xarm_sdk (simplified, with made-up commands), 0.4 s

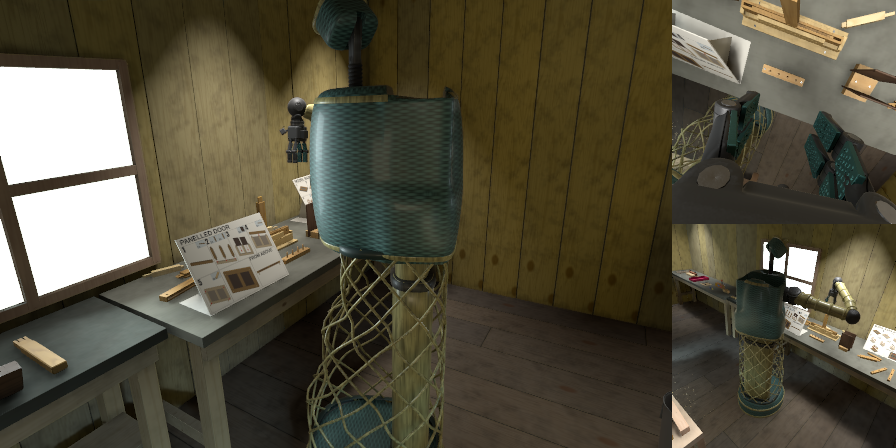R 407 -547 467, 3 11 -99, -34 -93 -11, 66. Base. Camera -145 1304 738, 19 -94 -29, -98 -19 -4
arm.set_servo_cartesian([406.8, -547.4, 467.4, -173.8, 0.6, -19.9])
arm.set_gripper_position(498)
base.move(0.0, 0.0, 0.0)

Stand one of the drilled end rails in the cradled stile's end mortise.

arm.set_servo_cartesian([406.8, -537.4, 470.2, -173.9, 0.6, -19.9])
base.move(0.1, -0.2, 0.0)
